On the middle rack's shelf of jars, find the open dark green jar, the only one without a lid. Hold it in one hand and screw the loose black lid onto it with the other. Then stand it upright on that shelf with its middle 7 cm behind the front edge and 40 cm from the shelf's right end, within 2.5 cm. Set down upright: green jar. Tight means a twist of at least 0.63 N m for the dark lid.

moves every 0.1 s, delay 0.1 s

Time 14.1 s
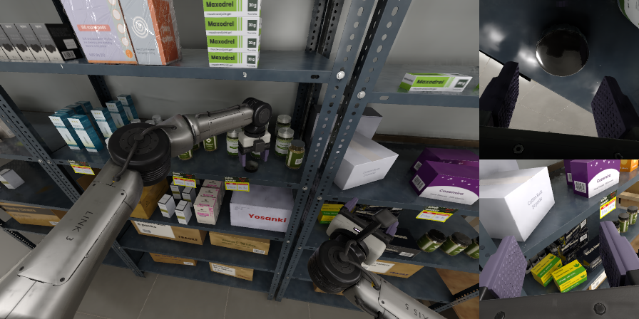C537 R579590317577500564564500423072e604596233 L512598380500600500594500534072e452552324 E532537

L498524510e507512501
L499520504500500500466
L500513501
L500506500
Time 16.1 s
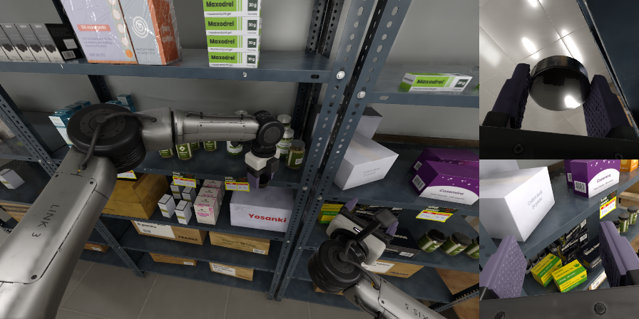C537 R579590317577500564564500423072e604596233 L517599354500600501576500565054e442542322 E532537

L511495468499481500500e505485493
L508496477500486500500
L504498488
L501499496500498500500
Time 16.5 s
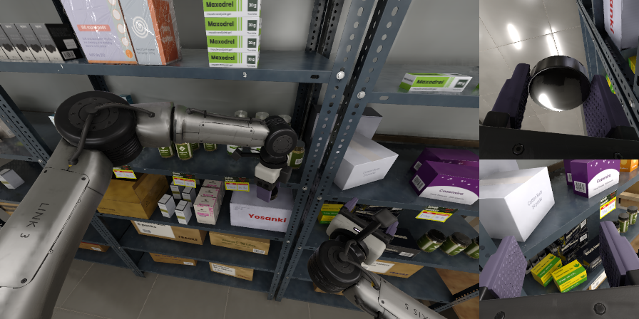C537 R579590317577500564564500423072e604596233 L521596340499600500554500584054e444536320 E532537

L500500500
hold
B500501501
B499503509
B497507525
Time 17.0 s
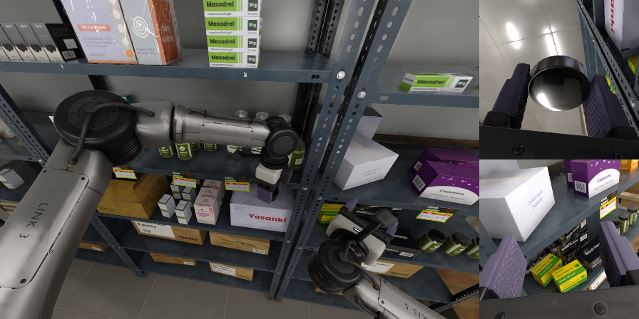C537 R579590317577500564564500423072e604596233 L522596340500600500554500584054e444536319 E532537

B495511542
B493516557
B493519566
B494520570
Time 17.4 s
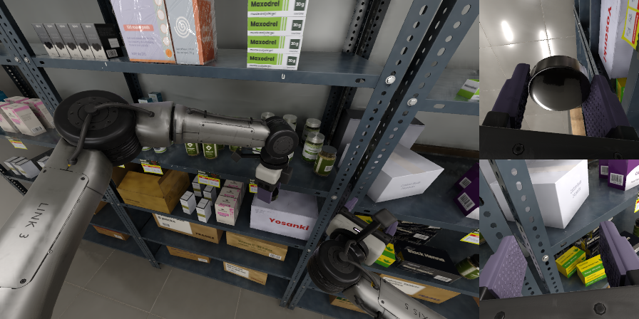C537 R579590317577500564564500423072e606597230 L522596340500600500554500584054e448536320 E532537

B495520568
B496518560
B498514548
B499509532
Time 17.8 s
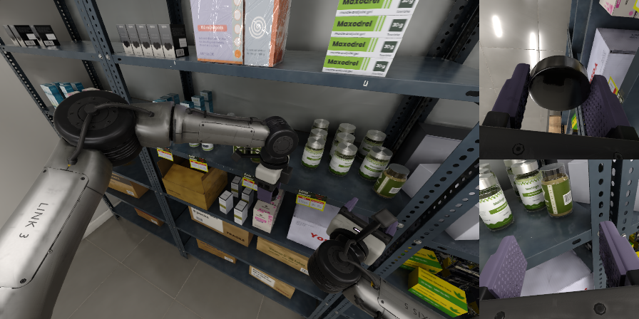C537 R579590318577500563563500423072e606597231 L521596340500600500554500584054e447536320 E532537

B500504514
hold
hold
hold
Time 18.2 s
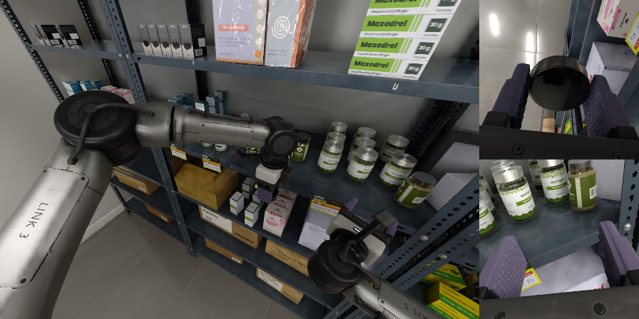C537 R579590317577500563563500423072e604597234 L522596340500600500554500584054e444536319 E532537

hold
hold
hold
R510501505500503500500
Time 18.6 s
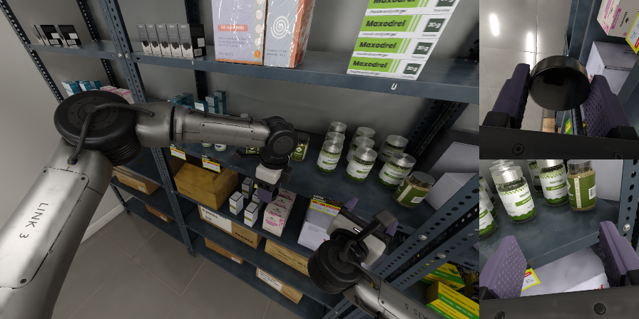C537 R579590317577500564564500423072e604597233 L522596340500600500554500584054e444536319 E532537

R522502511500506500500
R534503517500508500500
R540503520500510500500
R544504522500510500500
